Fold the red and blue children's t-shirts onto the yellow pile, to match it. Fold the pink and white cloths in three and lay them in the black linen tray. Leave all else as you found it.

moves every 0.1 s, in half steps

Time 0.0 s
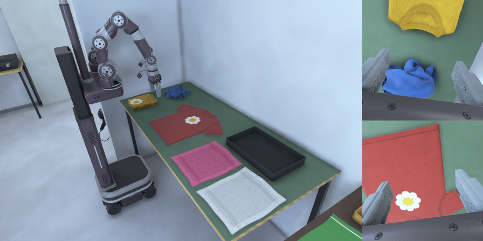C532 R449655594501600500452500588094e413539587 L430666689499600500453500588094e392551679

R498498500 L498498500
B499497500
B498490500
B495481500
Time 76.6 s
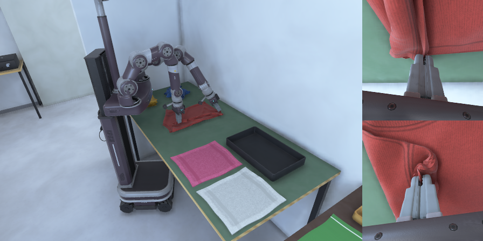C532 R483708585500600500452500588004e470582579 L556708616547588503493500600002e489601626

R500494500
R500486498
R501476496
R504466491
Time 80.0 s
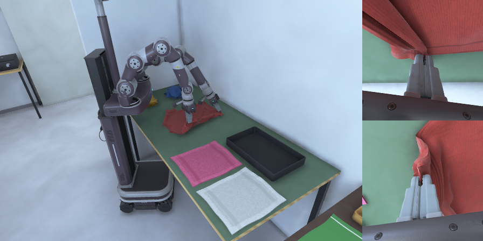C532 R500692558501600499452501588004e469572557 L556708616547588503493500600002e489601626

R479492532
R477496533
R477496531502502501500
R479498530
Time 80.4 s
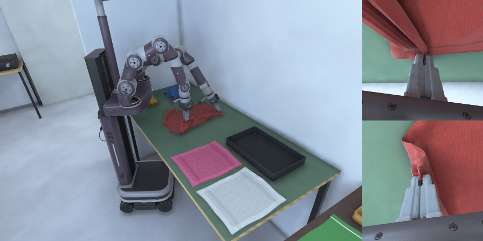C532 R496691565500600500453500588004e467570561 L556708616547588503493500600002e489601626

R479502530500500500500
R479508532
R479512532
R479516530
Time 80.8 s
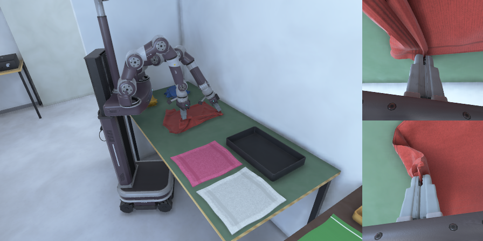C532 R491693572500600500452500588004e466571566 L556708616547588503493500600002e489601626

R478518528
R480518528
R482518525
R484520525
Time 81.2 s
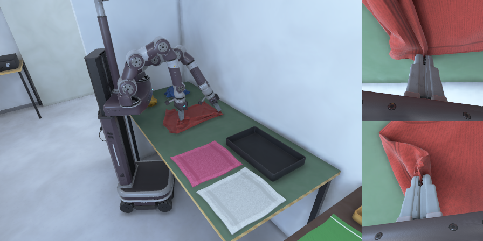C532 R487698578500600500452500588004e467574571 L556708616547588503493500600002e489601626

R483522523
R485526520
R485528520
R488526517
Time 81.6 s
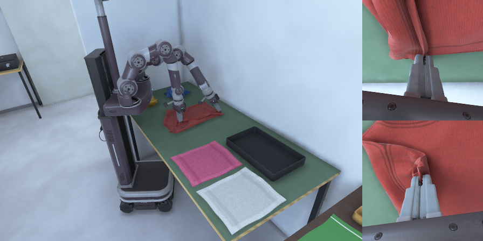C532 R484704583500600500452500588004e469578576 L556708616547588503493500600002e489601626

R489522515
R492516510
R493508506
hold
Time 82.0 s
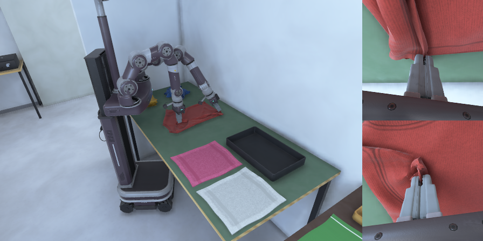C532 R483707585500600500452500588004e470582579 L556708616547588503493500600002e489601626

R498500500
hold
hold
R498498500500500500540 L498498500500500500518
R498498500500500500540
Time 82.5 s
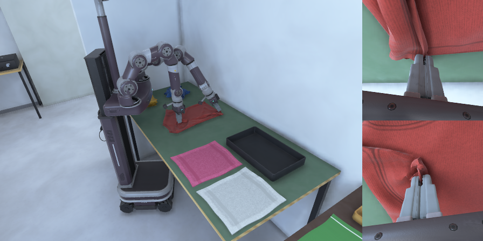C532 R483707585500600500452500588004e470582579 L556708616547588503493500600009e489601626

R498498499500500500540
R500500498500500500527
hold
R498498500
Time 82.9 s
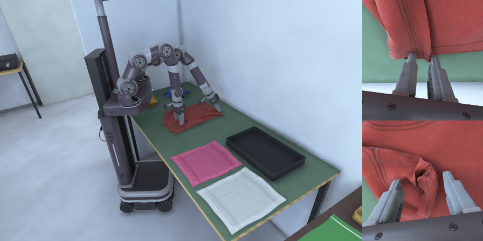C532 R483708584500600500452500588060e470582579 L556708616547588503493500600020e489601626

hold
hold
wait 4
R499500502 L494496501
R501504504 L493492504
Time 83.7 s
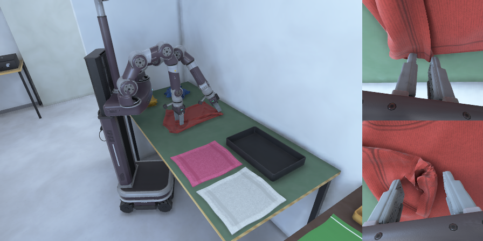C532 R483708585500600500452500588060e470582579 L556708616547588503493500600020e489600626

R500506506 L491486506
R498508509 L491482506
R495506512 L490478502
R491502515 L489476499500500502500
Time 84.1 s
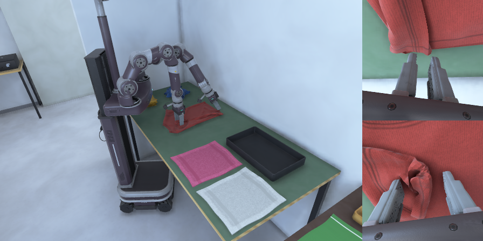C532 R483710587500600500452500588060e471584581 L554704617547588503493501600020e488597627

R488500517 L490476494501500506500
R485500522 L489476490502500508500
R484500525 L491478488500500506500
R484500527 L491478488500500506500
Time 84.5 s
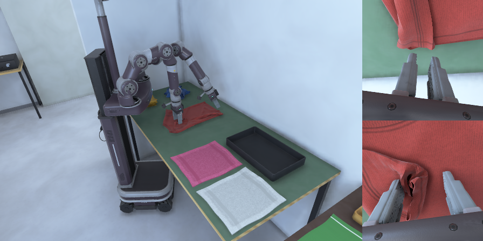C532 R480710592500600500452500588060e469584585 L553699614542591503493500600020e487593626

R482500527 L493482487500500506500
R482498527 L494484485500500506500
R482498527 L495488487500500506500
R482498525502500501500 L497492486499500504500
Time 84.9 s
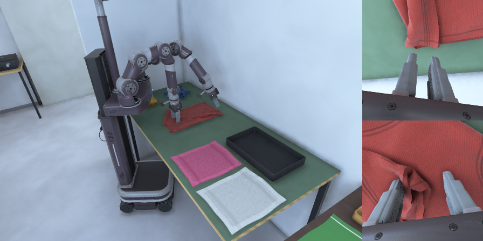C532 R476710598500600500452500588060e466584590 L552696611538592503493500600020e486591625

R482498525505500503500 L499494486499502502500
R484498525507500502500 L499494488499500502500
R484498525507500502500 L499494488500500502500
R481498523505500503500 L501496487500500502500
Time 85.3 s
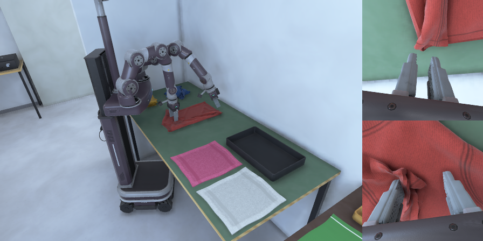C532 R473710603498600504452495588060e461585590 L552695609536593502494500600020e485592624

R483498521505500503500 L501496489500500502500
R484498518505500503500 L502496491500500502500
R489498515504500501500 L500498492
R494498508
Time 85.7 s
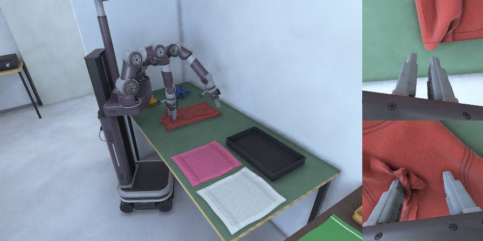C532 R470710607497600507452492588060e457586591 L553695607535594503494500600020e486593623

R497498503
hold
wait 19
R498494499
R500490498
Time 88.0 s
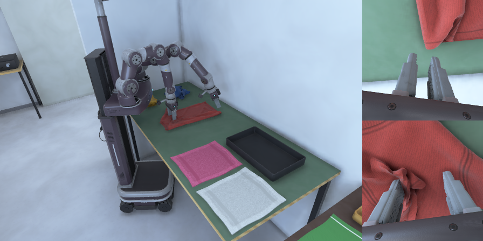C532 R470709607496600507452492588060e457585591 L553695607535594503494500600020e486593623

R501482496500500502500
R500472494
R502466493
R502464491
